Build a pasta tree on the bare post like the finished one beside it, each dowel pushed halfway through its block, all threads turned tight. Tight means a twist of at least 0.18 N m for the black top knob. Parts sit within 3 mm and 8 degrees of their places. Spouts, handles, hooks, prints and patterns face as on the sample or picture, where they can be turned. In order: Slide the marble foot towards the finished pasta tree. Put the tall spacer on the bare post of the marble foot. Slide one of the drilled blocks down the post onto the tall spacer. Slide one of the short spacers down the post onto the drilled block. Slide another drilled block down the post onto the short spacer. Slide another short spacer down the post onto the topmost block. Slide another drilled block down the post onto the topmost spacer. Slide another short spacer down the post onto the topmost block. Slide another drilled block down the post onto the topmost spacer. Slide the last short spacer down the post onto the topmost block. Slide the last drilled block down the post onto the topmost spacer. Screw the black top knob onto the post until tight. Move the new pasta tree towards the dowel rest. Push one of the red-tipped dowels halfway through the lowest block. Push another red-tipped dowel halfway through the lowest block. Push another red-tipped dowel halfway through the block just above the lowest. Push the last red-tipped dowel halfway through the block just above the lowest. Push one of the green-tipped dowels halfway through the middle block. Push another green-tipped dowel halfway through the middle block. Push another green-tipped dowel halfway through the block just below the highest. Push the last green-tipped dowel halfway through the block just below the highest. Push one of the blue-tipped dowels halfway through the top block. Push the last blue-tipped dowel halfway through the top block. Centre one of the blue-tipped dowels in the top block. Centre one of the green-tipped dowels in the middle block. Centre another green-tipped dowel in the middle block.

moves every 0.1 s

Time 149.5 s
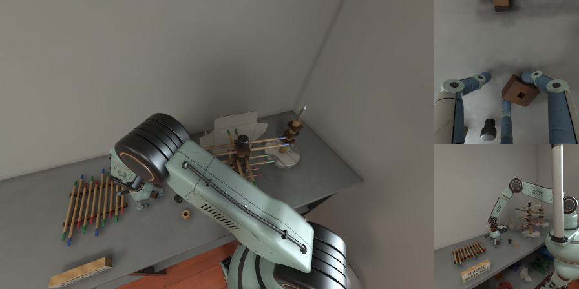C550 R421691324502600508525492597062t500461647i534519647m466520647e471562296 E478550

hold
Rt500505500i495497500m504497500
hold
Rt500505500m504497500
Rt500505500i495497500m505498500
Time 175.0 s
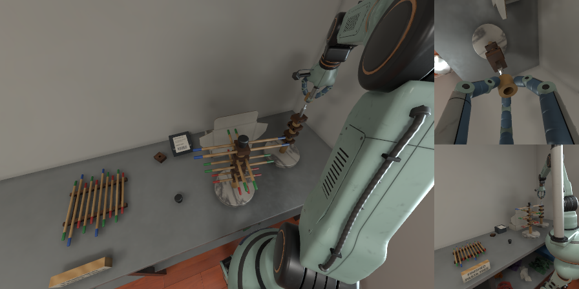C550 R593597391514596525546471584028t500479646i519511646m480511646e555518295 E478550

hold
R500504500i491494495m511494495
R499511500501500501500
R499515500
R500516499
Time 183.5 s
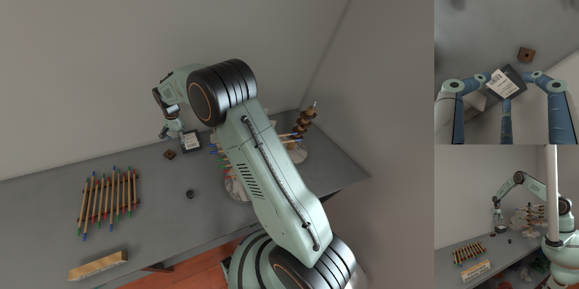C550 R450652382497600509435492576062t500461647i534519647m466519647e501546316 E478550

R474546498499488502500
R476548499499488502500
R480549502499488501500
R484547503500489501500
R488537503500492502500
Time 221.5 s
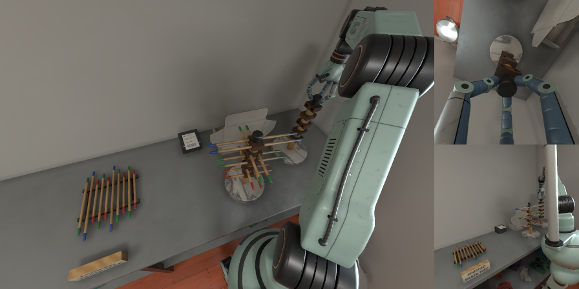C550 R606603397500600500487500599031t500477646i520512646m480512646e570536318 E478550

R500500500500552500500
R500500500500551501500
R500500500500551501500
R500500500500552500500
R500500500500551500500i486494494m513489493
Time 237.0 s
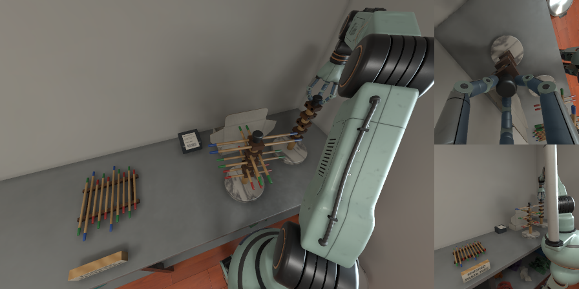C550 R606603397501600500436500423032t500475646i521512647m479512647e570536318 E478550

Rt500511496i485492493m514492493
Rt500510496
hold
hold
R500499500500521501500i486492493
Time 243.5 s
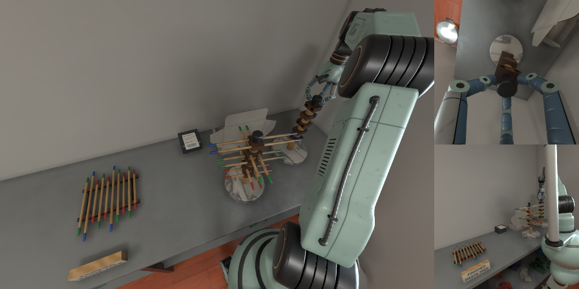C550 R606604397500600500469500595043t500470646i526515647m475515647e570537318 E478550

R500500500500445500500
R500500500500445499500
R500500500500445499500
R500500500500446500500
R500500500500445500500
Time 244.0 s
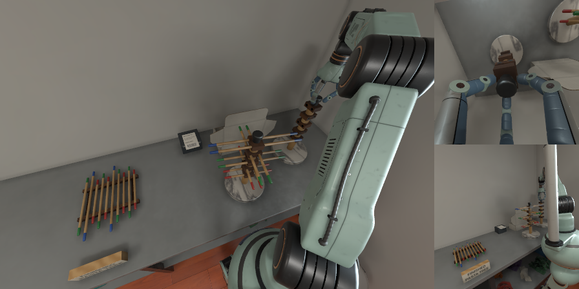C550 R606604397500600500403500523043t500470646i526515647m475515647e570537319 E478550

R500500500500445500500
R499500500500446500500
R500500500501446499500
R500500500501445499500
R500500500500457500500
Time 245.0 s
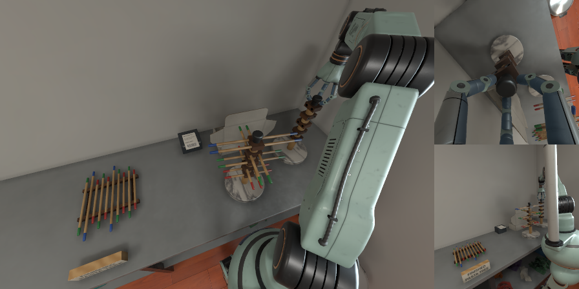C550 R606604397500600500436500423039t500472646i524514647m476513647e570536318 E478550

Rt500504500i495498500m504497500
Rt500504500i496497500m505498500
Rt500499500i499499500m501500500
Rt500506498i491495496m509495496
Rt500513494i483490491m517490491
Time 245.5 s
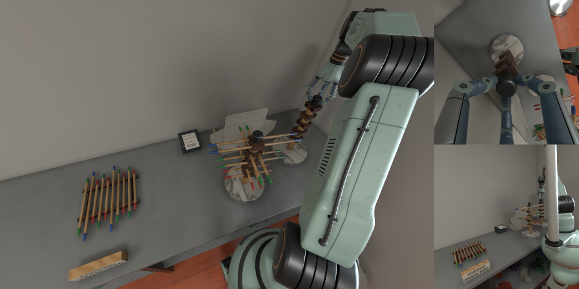C550 R606604397500600500436500423033t500475646i521512647m479512647e570536318 E478550

Rt500517492i478487487m522487487
Rt500516493m521488488
hold
Ri479488489
hold
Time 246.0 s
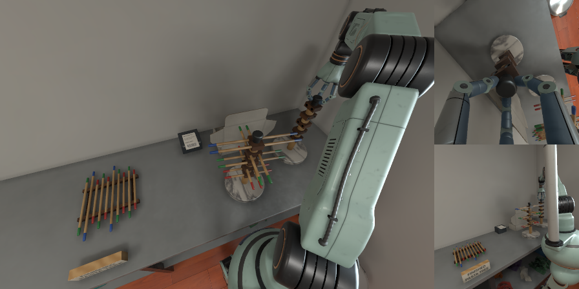C550 R606604397500600500436500423031t500476646i520512646m480511646e570536318 E478550

hold
R500500500500521500500
R500500500500543500500
R500500500500550500500
R501500500500551500500
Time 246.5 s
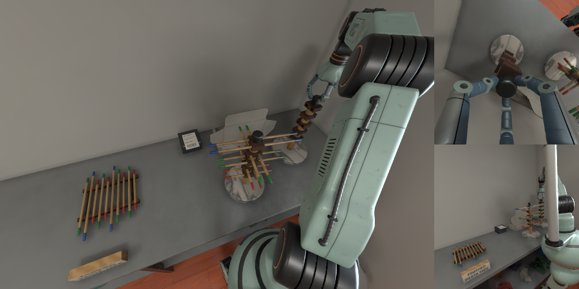C550 R606604397501600500404501472031t500476646i520512646m480512646e569536318 E478550

R501500500500551501500
R501500500500551501500
R501500500500551501500
R501500500500551500500
R501500500500551500500
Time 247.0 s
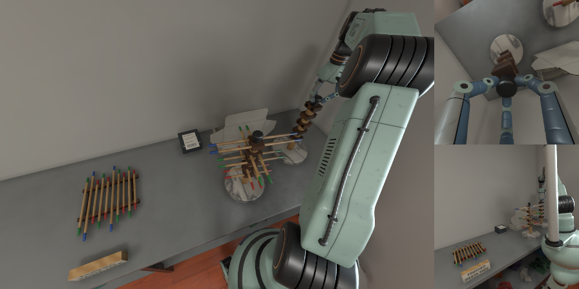C550 R606604397501600500422500563031t500477646i520512646m480512646e570536318 E478550

R501500500500551501500
R501500499500551501500
R501500499500551500500
R501500499500551500500
R501500499500551501500i478489488m519486489
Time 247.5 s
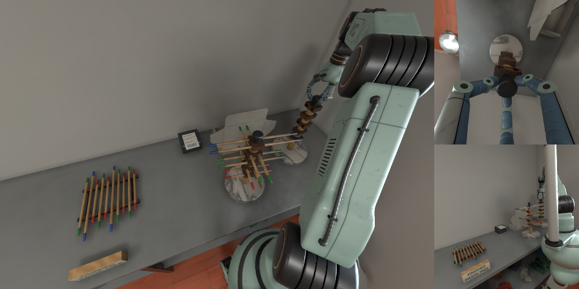C550 R606604397501600500507500600031t500477645i521512646m480512646e570536318 E478550

R501500499500551501500
R500500499500551500500
R500500499500551500500
R500500499500551501500
R500500499500552501500
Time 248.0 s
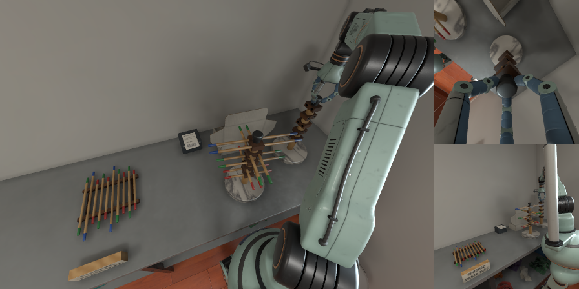C550 R606604397500600500586500552031t500477646i521512646m480512646e570536318 E478550

R500500499500551500500
R500500499500551500500
R500500499500551501500
R500500499500551501500i476491488m518485489
R499500500500552500500
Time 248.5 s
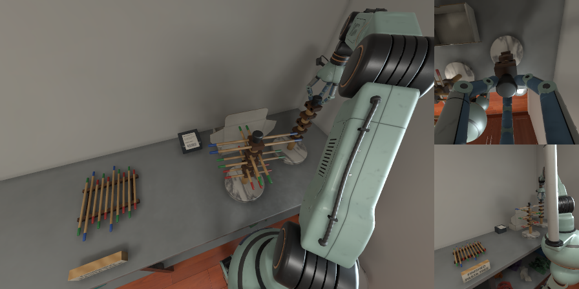C550 R606604397500600500592500460031t500476646i521511646m482512646e570536318 E478550

R499500500500552500500
R500500500500549500500m516484490
R500500500500537500500i474493488
R500500500500492500500i474495488m514482490
Rm514480489
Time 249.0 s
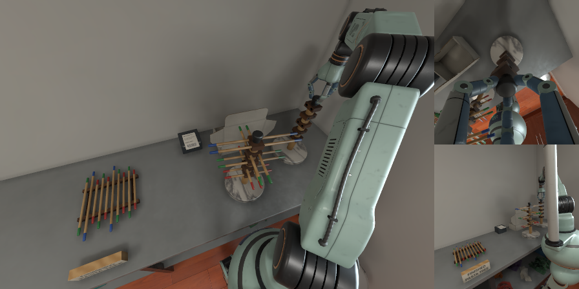C550 R606604397500600500569500427030t500476646i520511646m480512646e569536318 E478550

hold
hold
hold
R499500499500508500500
R499500499500516500500
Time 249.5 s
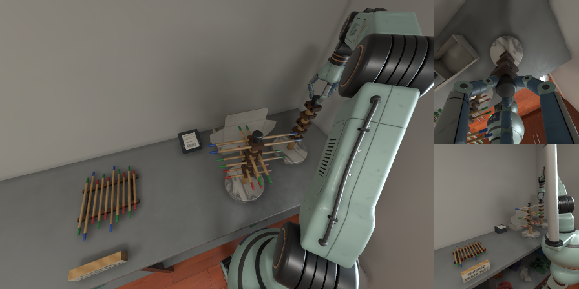C550 R606604397500600500564500423030t500476646i519511646m480512646e569536318 E478550

R499500499500519500500
R499500500500518500500
R500500500500498500500
Ri476495488m514480489
hold
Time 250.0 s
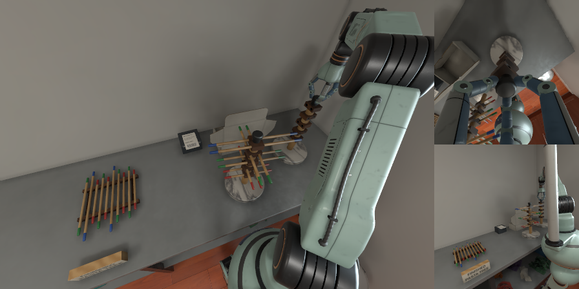C550 R606604397501600500558500418030t500476646i519511646m481512646e569536318 E478550

hold
hold
R499500500500508500500
R499500500500515500500
R500500500500517500500
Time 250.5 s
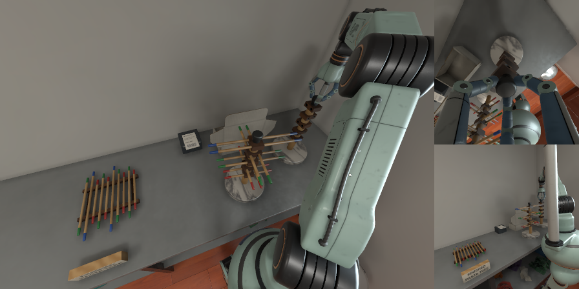C550 R606604397501600500547500412030t500476646i520510646m481513646e569536318 E478550

R500500500500516500500i476495489m514479489
R500500500500511500500
Ri477497489m513476488
hold
hold
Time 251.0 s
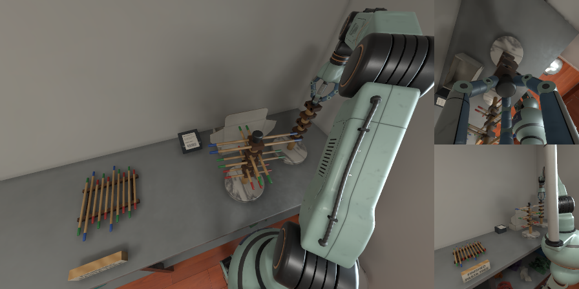C550 R606604397501600500536500407030t500476646i520510646m480511646e569536318 E478550

Rt500508497i488497496m509491495
Rt500499500i499500500m502503500
Rt500498500i502501500m500504500
Rt500496500i503502500m498504500
Rt500494500i505504500m495504500
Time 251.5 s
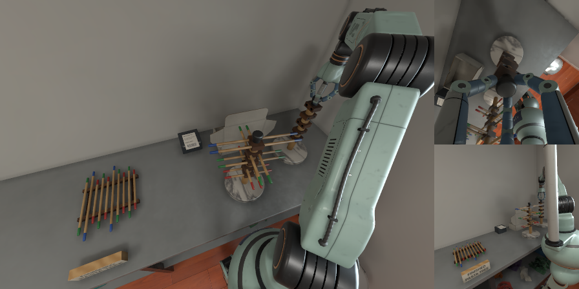C550 R606604397501600500536500407037t500472646i523511646m479515646e569536318 E478550

Ri505506500m494502500
Rt500498500i503504500
Rm497499500
hold
hold
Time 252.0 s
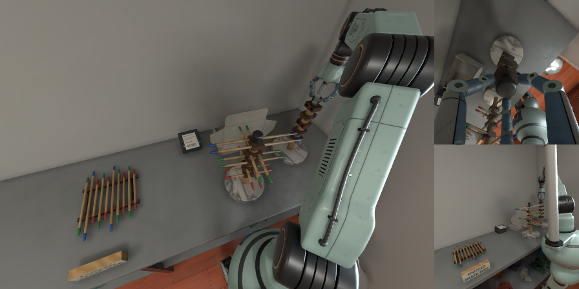C550 R606604397501600500535500406046t500469646i527515646m473516646e569536318 E478550

R500503500
R499507500
R499508500500500501500
R499507500
R500504500
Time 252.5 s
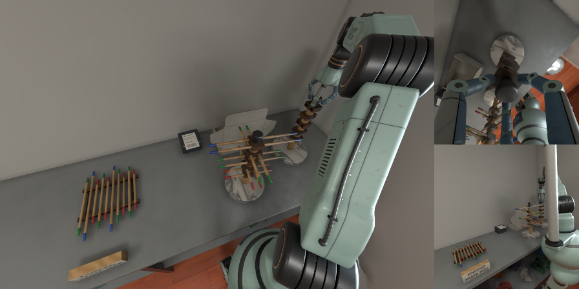C550 R606607397500600500535500406046t500469646i527515646m473516646e570536318 E478550

hold
Rt500504500i496498500m504498500
hold
Rt500504500m504498500
Rt500504500i496498500m504498500
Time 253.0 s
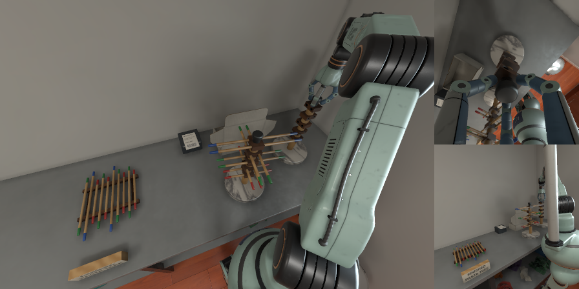C550 R606607397500600500535500406038t500473646i524513646m477514646e570536318 E478550

Rm504498500
Rt500504500i496498500m504498500
Rt500504500i496498500m504498500
Rm504498500
Rt500499500i496498500m504498500
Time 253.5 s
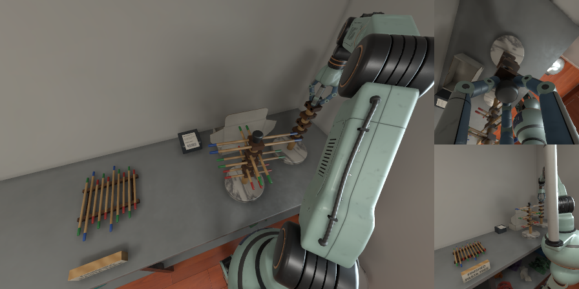C550 R606607397500600500535500406027t500478646i519511646m482511646e570536318 E478550

Ri501500500m504497500
Ri501500500m504497500
Rt500505498i493496497m506496497
Rt500515494i481489490m517490489
Rt500515494i481489490m517490489
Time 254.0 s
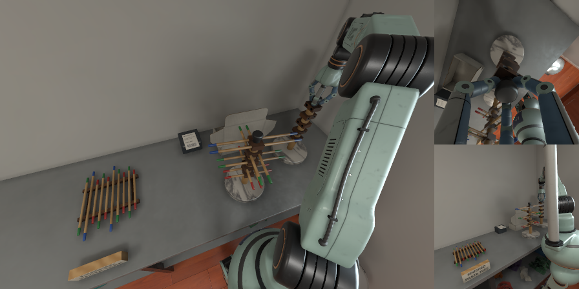C550 R606607397500600500535500406022t500479645i517510646m485508646e570536318 E478550

Rt500515493i479488488m520489487
Rt500518491i477486485m523487484
R500499500500500500500t500519491i476485484m524486483
hold
R500499500
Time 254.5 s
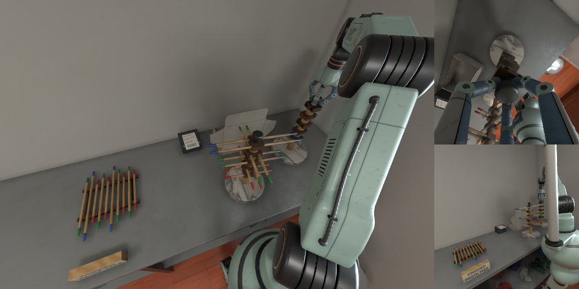C550 R606607397500600500535500406021t500480645i516510645m486509645e570537318 E478550

hold
hold
hold
R500498500
hold
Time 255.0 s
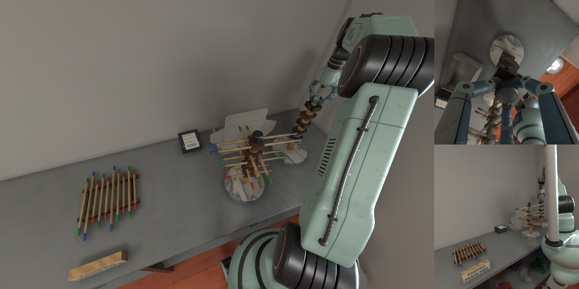C550 R606607397500600499535499406021t500480645i516510645m486509645e570537318 E478550

hold
R500494500i475484483m524486483
R500491500t500521489i473482480m527484480
R500487500t500524487i470481477m530483477
R500483500t500527484i467480473m532481472
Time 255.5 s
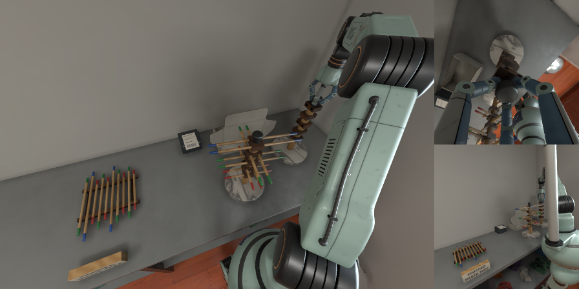C550 R606607397500600499535499406021t500480645i516510646m486509646e569537318 E478550

R500481499
R499481498
R499476498
hold
hold
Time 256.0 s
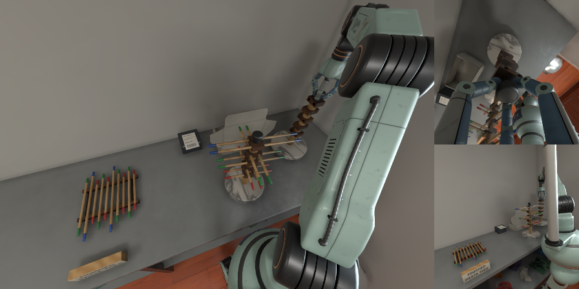C550 R606601397500600500535500406020t500481645i516511646m486509646e569536318 E478550

hold
hold
hold
hold
hold
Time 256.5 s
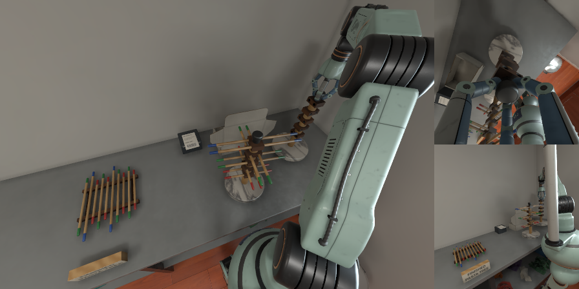C550 R606601397500600499535499406020t500481645i515511646m486509646e569537318 E478550

hold
hold
hold
hold
hold
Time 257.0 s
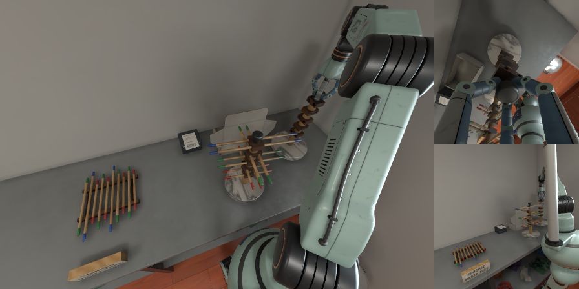C550 R606601397500600499535499406020t500481645i515511646m486509646e569536318 E478550

hold
hold
hold
hold
hold
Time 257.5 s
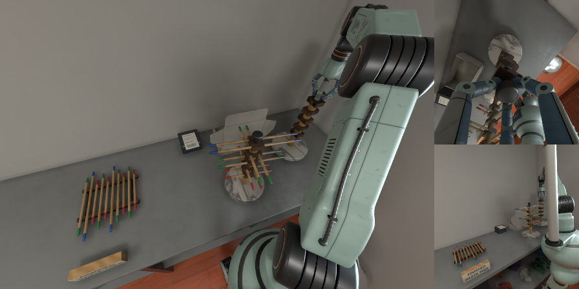C550 R606601397500600499535499406020t500481645i515511646m486509646e569537318 E478550

hold
hold
hold
hold
hold
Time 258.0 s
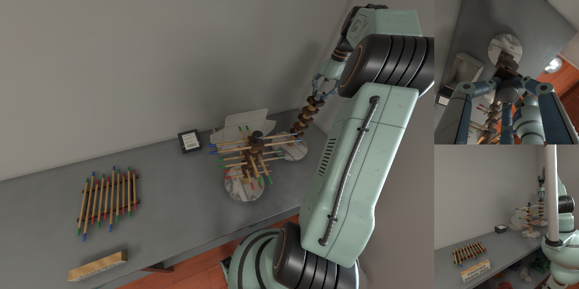C550 R606601397500600499535499406020t500481645i515511646m486509646e569536318 E478550

hold
hold
hold
hold
hold
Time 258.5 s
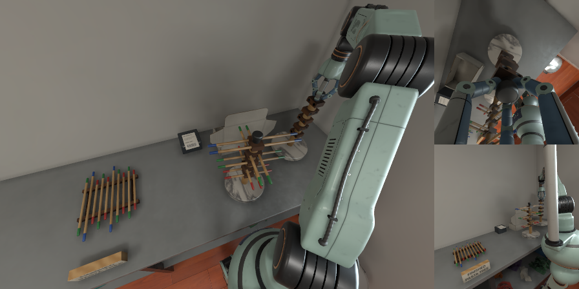C550 R606601397500600499535499406020t500481645i515511646m486509646e569536318 E478550

hold
hold
hold
hold
hold
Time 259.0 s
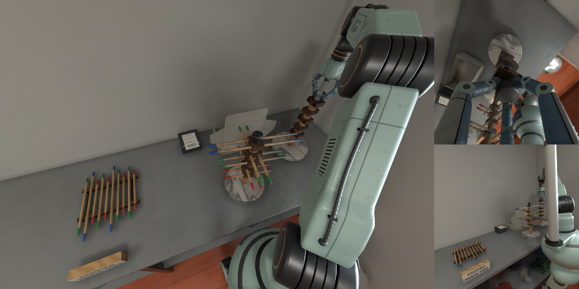C550 R606601397500600499535499406020t500481645i515511645m486509646e569536318 E478550

hold
hold
R500490495502497501500
R501489491502495501500
R502487486501492500500
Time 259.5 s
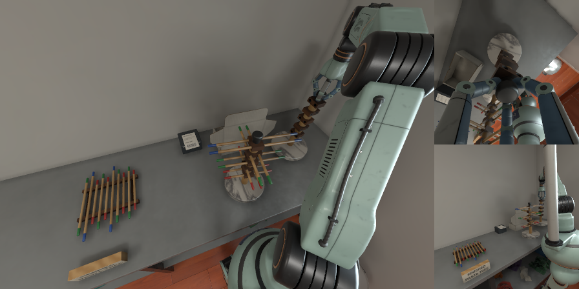C550 R606601395500600500540500408020t500481645i515511646m486509646e569535316 E478550

R503486483501490500500
R504486480502489500500
R505486479501488500500
R504487479501487500500
R504488480501487500500
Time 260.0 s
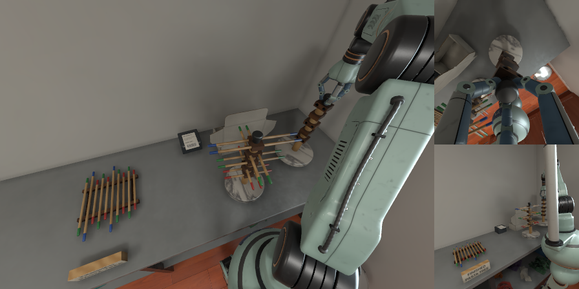C550 R609598385500600500560500420020t500481645i515511645m486509646e568529309 E478550

R504489480501488500500
R504489480501488500500
R504489480501488501500
R504490480501488501500
R505491480501487500500
